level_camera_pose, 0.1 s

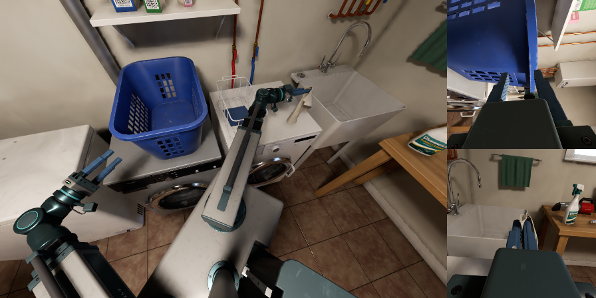R 411 451 654, 97 0 26, 26 -1 -97, 3. L -391 458 274, 46 3 89, 1 -100 3, 40. Camera 696, 0 83 56, 100 0 0
R603613413597500526526499403003 L402614318546503589501400503040

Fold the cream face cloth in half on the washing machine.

R603614413597501526526500403006 L402616318
